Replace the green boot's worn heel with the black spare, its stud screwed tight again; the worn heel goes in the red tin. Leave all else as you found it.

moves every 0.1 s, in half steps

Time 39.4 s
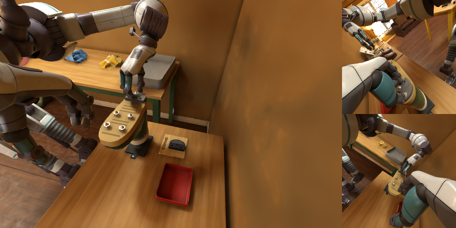C539 R450559303500600500524500597076t521510654i530606655m506606654e353541231 L469582384501600500553500585030t522467653i533417655m509417654e461532516

L500500496502602504500e553538408
L500500496502606504500
L499498497503606502500e545514390
L499500497504606500500e536490393
L498498496504608500500e530480392
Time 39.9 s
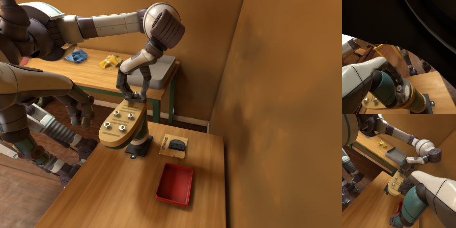C539 R450558303500600500524500597076t521510654i530606655m506606654e353541231 L469583384501600498599500516030t522467653i533417655m509417654e472538492

L498500496504608500500e521458398
L499498495504608500500e504406407
L498498496505608499500e487364413
L498498499504606498500e470346417
L497500501504596498500e473392440
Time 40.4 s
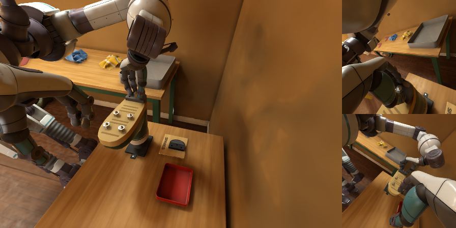C539 R450559303500600500524500597076t521510654i530606655m506606654e353541231 L469583384499600499568500427030t522467653i533417655m509417654e472515469

L500498500504560498500
L500502500503522499500
hold
hold
Lt500498500i500502500m500502500
